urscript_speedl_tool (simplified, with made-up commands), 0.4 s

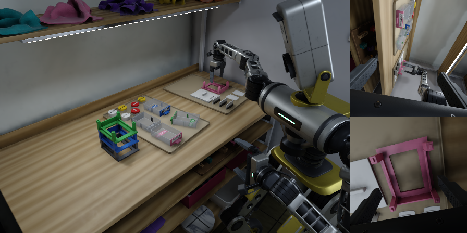R 268 658 1519, 0 100 0, 65 0 76, 102. L 223 592 689, -41 17 90, -7 -99 16, 110. Base. Camera 738, 0 53 85, 100 -1 0

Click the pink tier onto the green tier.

right: speedl(in_tool([-0.001, 0.000, 0.128, -0.02, 0.00, -0.02]), a=5)
right: rq_move(18)
left: speedl(in_tool([0.000, 0.000, 0.000, 0.00, 0.00, 0.00]), a=5)
left: rq_move(0)
set_base([0.000, 0.000, 0.000])
